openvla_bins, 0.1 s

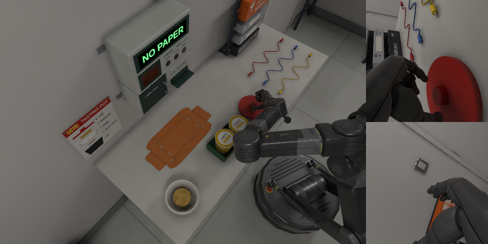R 637 -565 903, -95 -28 15, 31 -72 62, 96, tips 15 -12 123, 21 106 124, 4 106 125, -13 107 122, -28 104 102. L 382 -98 1303, -50 17 85, -48 76 -44, 39, tips 15 -10 124, 15 -83 125, 6 -43 74, -10 -40 65, -22 -39 59. Base. Camera 1124, 0 -50 -87

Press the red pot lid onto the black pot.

128 128 128 128 128 128 255 128 128 128 128 128 128 128 128 128 128 128 128 128 128 128 127 130 131 128 128 128 85 128 128 128 128 128 128 128 128 128 128 128 128 128 128 128 128 128 128
